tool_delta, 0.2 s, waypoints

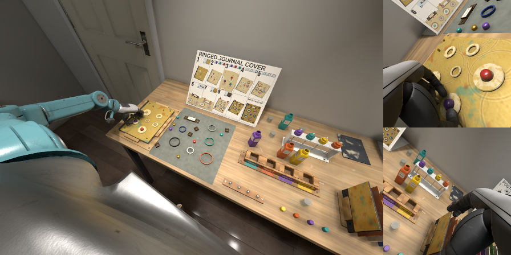R 446 369 40, 0 100 0, 56 0 83, 96, tips 15 -12 123, 21 106 124, 4 106 125. L -298 578 510, 0 100 0, -73 0 -69, 15, tips 17 -26 106, 17 -68 108, 7 -44 74. Base. Head 34 51. Camera 598, 0 78 63, 100 0 0

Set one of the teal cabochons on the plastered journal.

R500500500500500500500 L500500498500500500501t500501500i501499500m500500500
